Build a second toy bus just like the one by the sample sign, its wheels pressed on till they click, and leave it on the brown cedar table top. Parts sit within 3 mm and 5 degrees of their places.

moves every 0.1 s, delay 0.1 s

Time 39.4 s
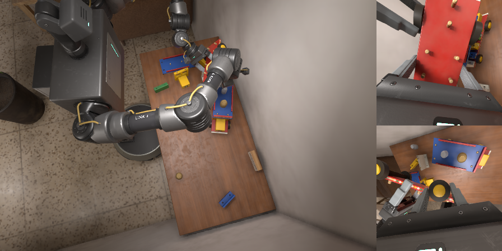C576 R536734369493597524530525408051e503658302 L530746390576550458448585507100e478683481

hold
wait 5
R500499500500500500515
R501498500501500500500
R501497499
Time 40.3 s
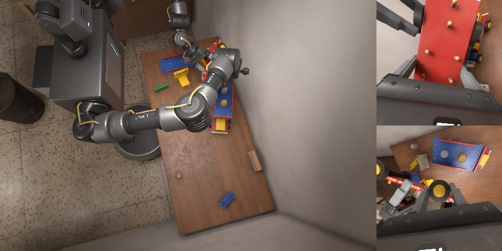C576 R536734369493597524530525408053e503658302 L530746390576550458448585507100e478683481

R500498499501501500500
hold
hold
hold
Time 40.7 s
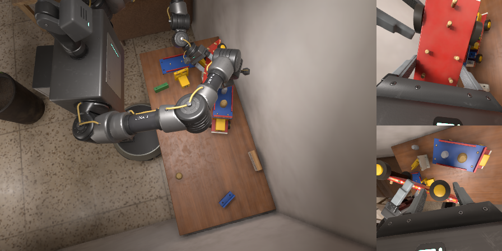C576 R536733368493596526529526408066e503658301 L530746390576550458448585508100e478683481

hold
R500497495 L496503497499500501500
R501492486 L491511492498499504500
R503496470499502498500 L484521484497498508500
R506510452497506496500 L478530477496496512500
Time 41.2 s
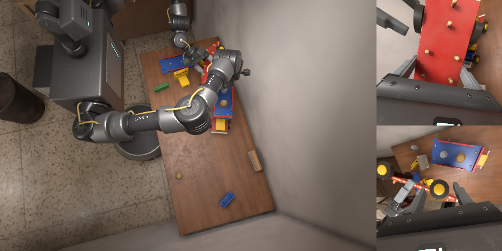C576 R537732362495597525528525407066e503656297 L526752386573554458442581504100e480685478

R507524439496509493540 L471540470495494517500
R508532434495512492540 L466547466495492522500e528504446
R507534434495513491540 L463551464494490526500e528503436
R507535435495515491534e493516450 L460553464494487529500e525509432
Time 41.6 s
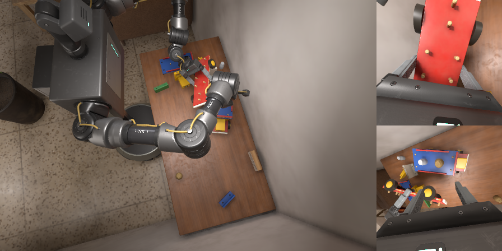C576 R540743340507598519517518403090e502662276 L515768375562568460424564492100e490688460

R506535436495516490500 L459554465495485530500e518517435
R507534436494517490500 L460552465497484529500
R506536436494518491500 L459553466498483528500
R507535435495519491500 L460552465499483527500
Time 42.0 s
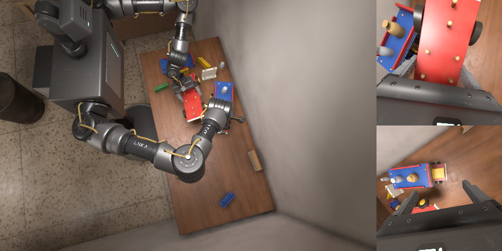C576 R543758312524597508494509401110e499668259 L498791359536587467409526469100e495697436

R507535435495519491500 L462551467500484524500
R506534435495519492500 L465550469501486521500
R505535435495520492500e486522472 L470546474501489516500
R505535435496520493500e486522474 L477540481501493510500
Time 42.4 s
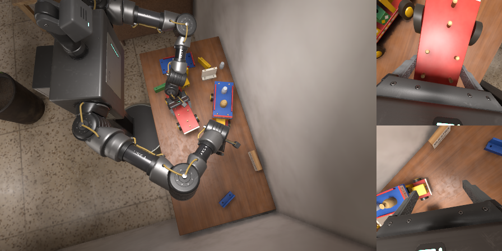C576 R546770290534594496473506404110e494678246 L487809349518595473411504454100e492714420

R505535436496519493500e487521477 L487532488500496504500
R505534435495518494500 L494524495
R505534435495517495500 L498514499
R505535434495517495500 L500505501500500500500
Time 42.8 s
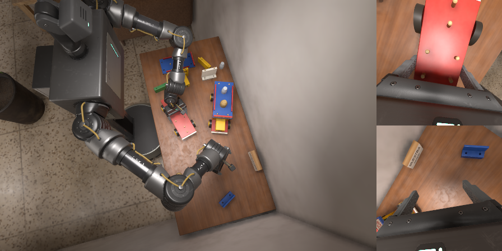C576 R548784265538591482450503413110e488686238 L483819346516595474413501451100e489722417

R504535436495516496500 L500501501
R504535436495515496500
R505535438496513497500e495521497
R505535440496511498500
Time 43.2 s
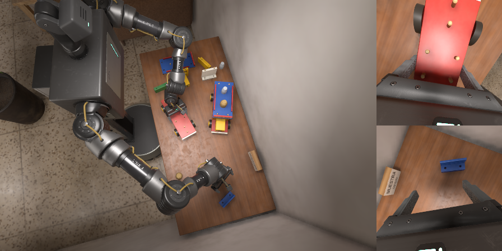C576 R550797240537587469434501425110e485696235 L483820346515595473413500451100e488722417

R506532451497508498500
R507527466
R506519482499501499500
R504509493
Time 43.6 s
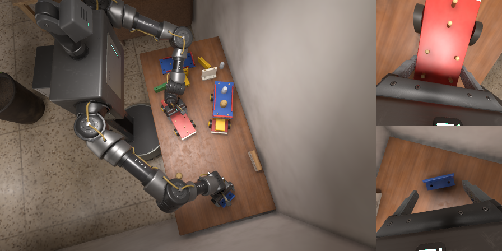C576 R552808225536586463428500430110e485704237 L483820346515595474413500451100e489722417

hold
hold
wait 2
R504508498 L500500500501500500510
R508517495
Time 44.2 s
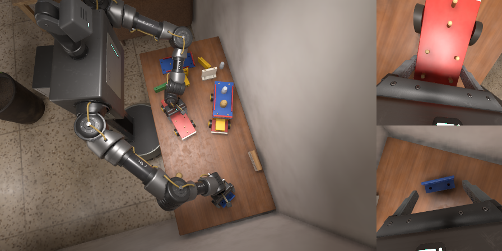C576 R553809225536586463428500430110e485705238 L483820346515595473413500451100e489722417

R511526492
R512528490 L500500500500500500500
R510524491
R507517493
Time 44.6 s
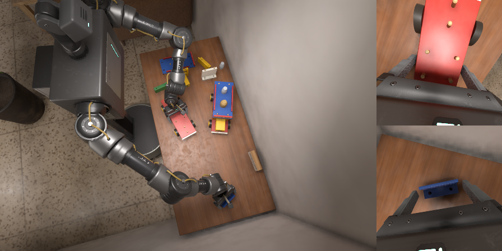C576 R557819221536586463428500430110e488716247 L483820346515595474413501451110e489722416

R504508497
R501503499
hold
R499499499500501500460
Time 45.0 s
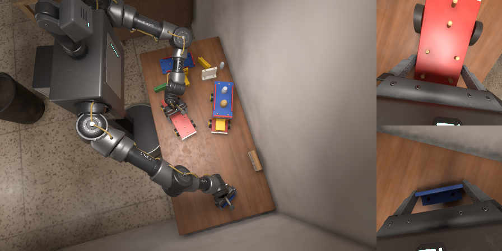C576 R558822220536586463429500430110e488719249 L483820346515595474413501451110e489722416

R500500500500500500460
R500500500500500500460
R500500500500500500460
R500500500500500500490
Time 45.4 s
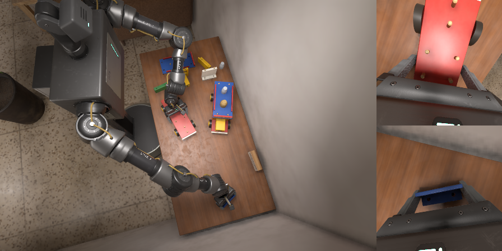C576 R558822220536586463428500430095e488719249 L483820346515595474413501451110e489722416

R500500500500500500490
R500500500500500500490
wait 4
R497489505500499500500 L498486504
R493478513499497501500e496476478 L496471509
R485469529499491503500 L496453518502498499500
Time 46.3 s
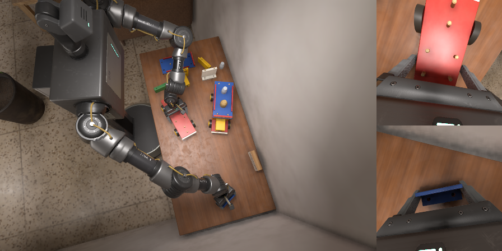C576 R557818222536586463429500429095e487715245 L483815347515595474413500451110e490719418

R476468544498484506500 L498446528504496497460e515455509
R469469555497478508500 L509453544505495496460
R467471559497474510500 L521468558506494496460
R466474561497470511500e494478486 L529484569506493496500
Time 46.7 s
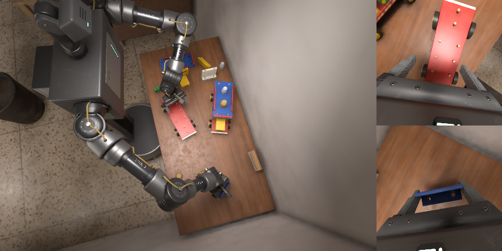C576 R547807240537588470450492414095e485701236 L485797362521596480416507446110e495704427

R467476562496467511500 L531492572505493496500
R465479563496465511500 L531497571504493497460
R464482564497462511500 L531498570502494498460
R463486565497460512500 L529499570500494499460e479490572
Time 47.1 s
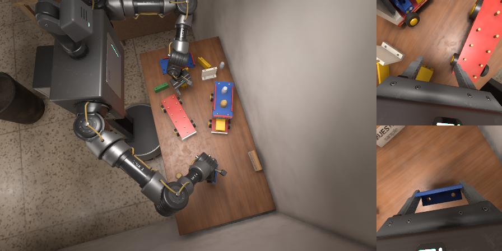C576 R534798264536592482495483402095e485695234 L497795389526596487422513439062e492698451

R463489565498459511500 L529500570498495499470e472491572
R463492567498457511500 L530500570497496500500e467491570
R461496567500457511500 L530502569495496501500e462495566
R461498567501456510500 L529503567494497502500e461497558
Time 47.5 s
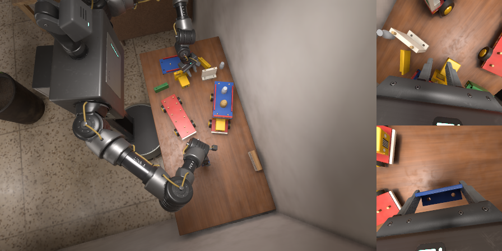C576 R517795292527596499555484418095e490691241 L510796419527595485426510433032e480695477

R461499566503456510500 L528507565493497502500e463499548
R460500567505455509500 L526517561493498502500e470505534
R460501567506456508500 L523526552493499502500
R460501566508457507500e515509533 L518531533495500502500
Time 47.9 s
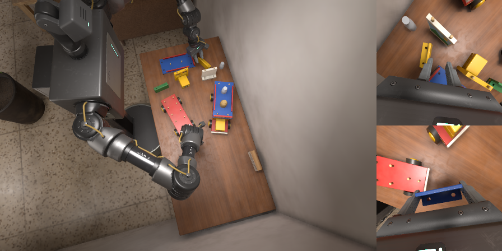C576 R504794314514598515590494456095e496692251 L518801439524594477427502432032e469697491

R460501567510458506500e515509535 L513529514
R460501566512460506500 L506519502
R460502565513463505500
R460502565515466504500 L500500499
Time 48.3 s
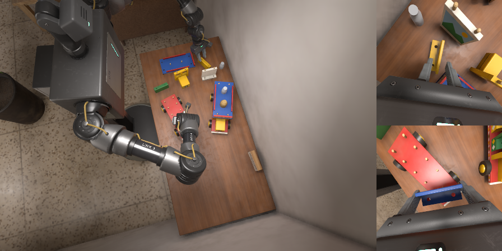C576 R489795339494595530600503508095e501697265 L521809443523594475427500432032e469702489

R460505565515469503500
R463512562515473502500
R468519554513478502500e500532537
R478525537509486502500e497530528
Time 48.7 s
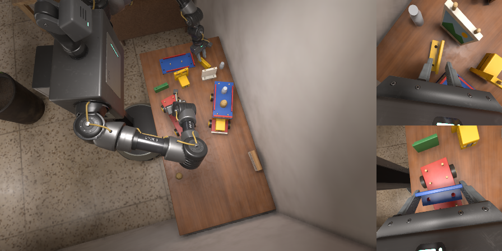C576 R475799362478588542590502544095e503708279 L521809443524594475427500432032e469702489

R488525519e496523517
R496518505502499500500
R499508501
hold
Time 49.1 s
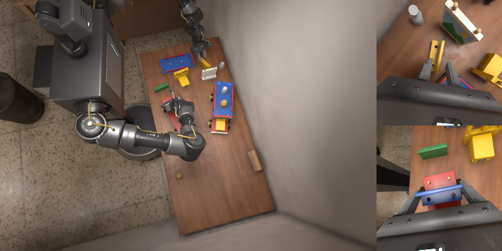C576 R471806367475586545587500549095e502715283 L521809442524594475427500432032e469702489

hold
hold
hold
R501500501499500500500
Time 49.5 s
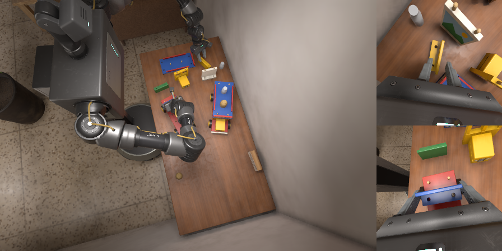C576 R471806367475586545587500549095e501715283 L521809443524594475427500432032e469702489

R501501501
R500503501
R500504500
R500505500
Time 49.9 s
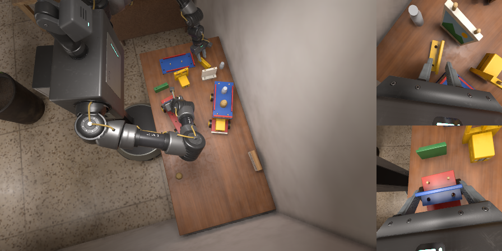C576 R472807367475586544587501549095e501715284 L521809443524594475427500432032e469702489

R500506500
R500507499
R500500500
hold
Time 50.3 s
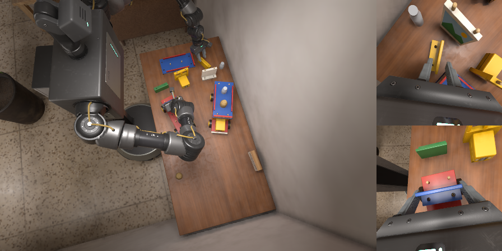C576 R471809367475586544587500549095e501716285 L521809442524594475427500432032e469702489

hold
R500499500
hold
hold
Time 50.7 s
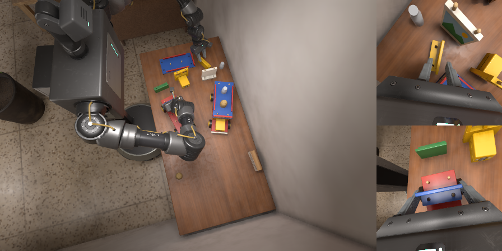C576 R472808367475586544587501549095e501716285 L521809442524594475427500432032e469702489

hold
R500499499
R500498499499500501500
hold
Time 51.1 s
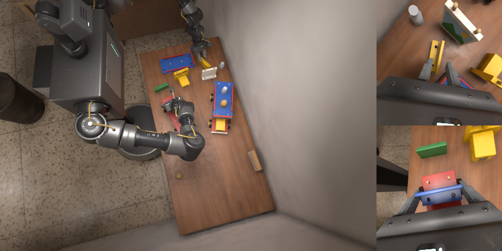C576 R472807367474586544587501549095e501715284 L521809443523594475427500432032e469702489

R500500500
R500502500
R500505500
R500506500
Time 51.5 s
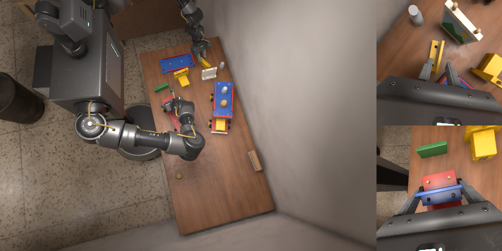C576 R472809367474586543587502549095e501716285 L521809443524594475427500432032e469702489

R500506500
R499506500
R499506500
R500505500
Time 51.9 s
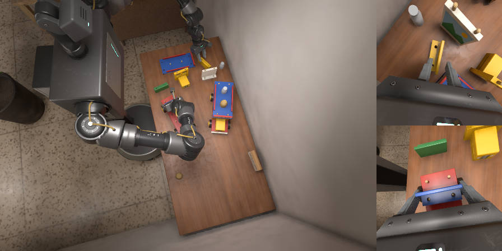C576 R471810367474586543587502549095e501717285 L521809443524594475427500432032e469702489

R500503499
R500503499
hold
hold
R500500500500500500500
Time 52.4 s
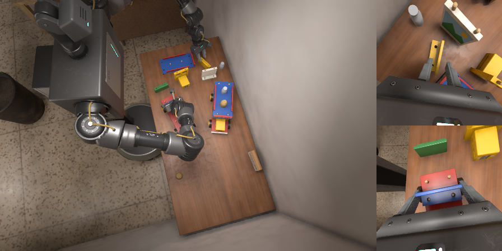C576 R471811367475586544587500549095e501718285 L521809443524594475427500432032e469702489

hold
R500500500499500501500
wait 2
R500501500500500500500
R500501499500500500515 L501505498
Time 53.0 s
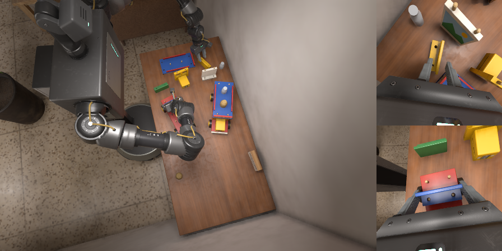C576 R472811367474586544587501549095e501718285 L521809443524594475427500432032e469702489

R500500499 L504517495
L506525493
L507526493500499500500
L505518495
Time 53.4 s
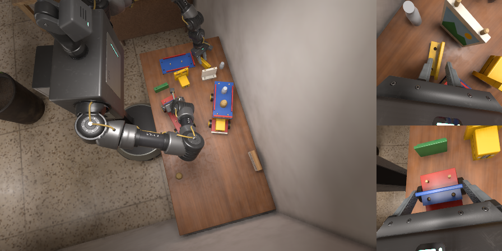C576 R472811367474586544587501549110e501718285 L524818440523594475428500431032e471708485

L502510497
hold
R500500500
L500500500500500500468
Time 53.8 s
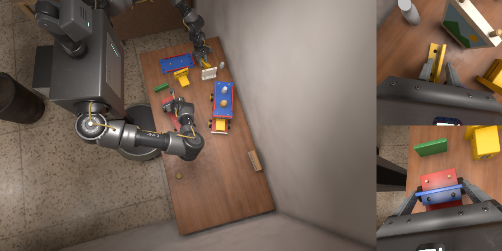C576 R472811367474586544587501549110e501718285 L524819440524594476428500431032e472710484

hold
hold
hold
hold
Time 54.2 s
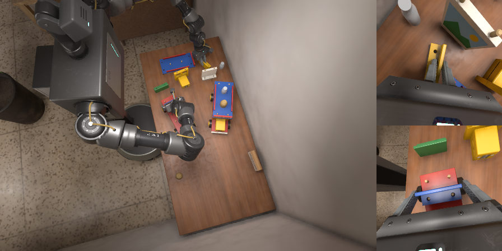C576 R472811367474586544587501549110e501718285 L524819440524594475428500431008e472710483

hold
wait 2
R503489494 L500487499500501499500
R508477486499501500500 L499471499502503499500
R516466473495506498500 L496452496505508496500
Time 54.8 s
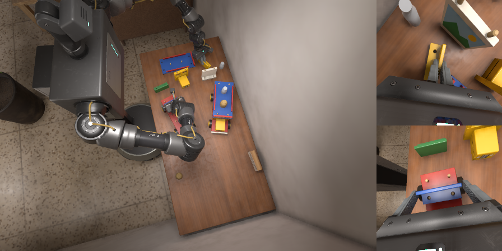C576 R473807365474586543587501549110e501714282 L524815440524594476427501432007e471707485

R521465460491514495500 L490441492509514493500
R528472447487526491500 L484436486512520492500e500452510
R532481439484537490500 L478438480514523492500e505452501
R534490435487544491500 L471449469515526494500e514459488
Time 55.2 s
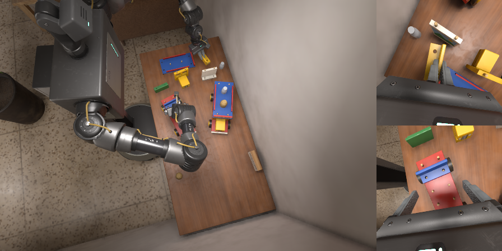C576 R483796347495594534598498520110e502701270 L519792435529594483414517452007e471690489

R534495434493546494500 L464462458515528496500e522467473
R532499437500542498500 L459477450515531499500e532474457
R528500442504535502500 L457487445514532501500
R522500453506525504500e470496447 L455495442512533504500
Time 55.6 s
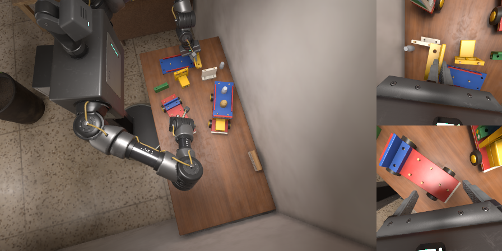C576 R495794323515595528594495466110e495698250 L504781418527596490404526492007e482679476

R515500466505515504500e476495461 L455500440510534507500
R508500482503507502500 L457505440507535510500
L460507439504536512500
L466510437501535514500
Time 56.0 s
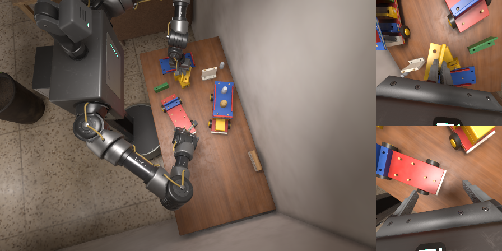C576 R500794314516594530588500453110e488697239 L488782394512599491409514539007e493679450

L471514434498534515500e511517442
L478519433495532516500e508522447
L484523433493531516500
L490529440492527515500
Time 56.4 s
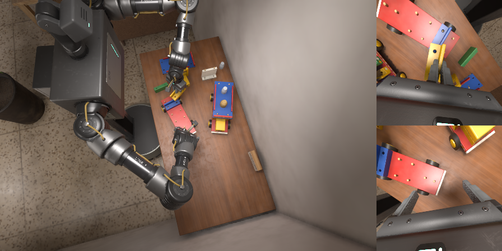C576 R500794314516594530588500453110e488697239 L479789369486598487433500574007e497686429

L492535449491523513500
L495535469493514509500
L498531486496507504500
L500520498
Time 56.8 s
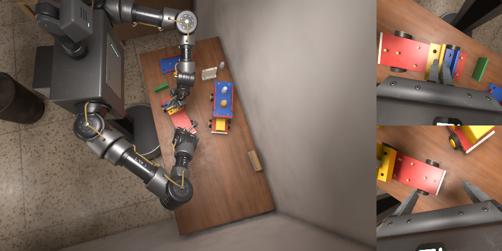C576 R500794314516594530588500453110e488697239 L477801355470594484451499587007e495699416

hold
hold
hold
hold
L501501500
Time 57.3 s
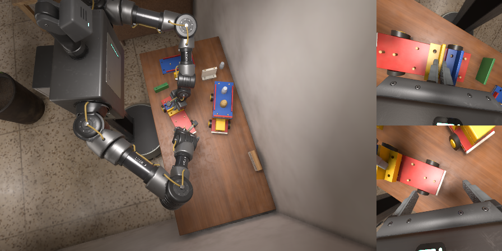C576 R500794314516594530588500453110e488697239 L477804355470594484451500587007e495701416

R500500500 L501502501
L500504501
L500505501
L500506500
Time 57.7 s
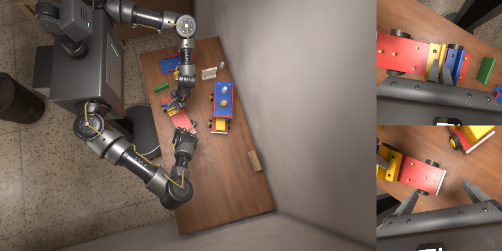C576 R500794314516594530588500453110e488697239 L477805355470594484451499587007e495702416

L500506500
L499507500
L500507500
L500505500
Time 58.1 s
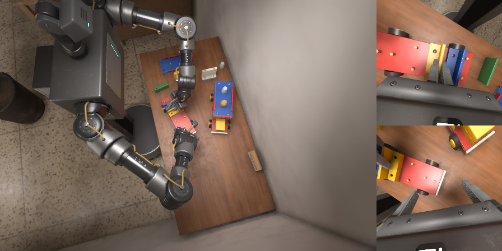C576 R500794314516594530588500453110e488697239 L477807355470594484451500587007e494704415

L500503500
hold
hold
L500500500
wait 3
L500500500500500500515
hold
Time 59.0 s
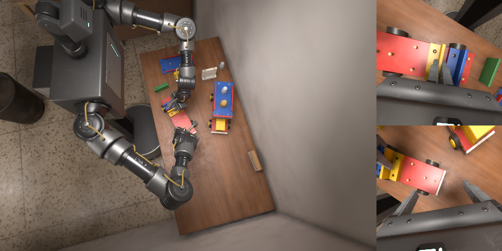C576 R500794314516594530588500453110e488697239 L477808355470594484451500587007e494704415

L500501500
hold
hold
hold
